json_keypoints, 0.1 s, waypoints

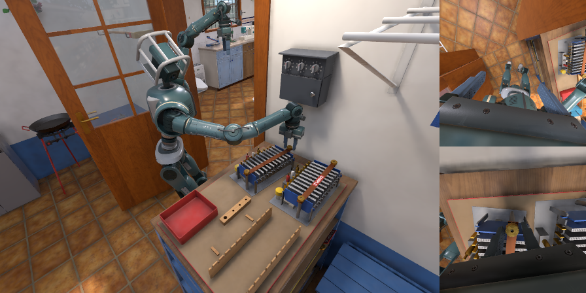R 621 -337 1037, 1 0 -100, 70 -71 1, 36. L 395 131 1448, 0 0 -100, 0 -100 0, 110. Base. Camera 191 -1169 1683, 7 82 -57, 99 -14 -9
{"right": {"points": [619.0, -337.0, 1156.8, 601.2, -317.6, 1036.5, 640.2, -357.0, 1037.1]}, "left": {"points": [395.3, 131.1, 1567.9, 395.5, 66.0, 1448.0, 395.4, 196.0, 1447.9]}, "base": [0.0, 0.0, 0.000]}

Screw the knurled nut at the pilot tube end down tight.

{"right": {"points": [618.5, -338.3, 1157.0, 592.3, -334.0, 1036.6, 648.0, -341.1, 1037.3]}, "left": {"points": [395.5, 131.2, 1567.9, 395.7, 66.0, 1448.0, 395.5, 196.0, 1447.8]}, "base": [-0.1, -0.1, 0.000]}
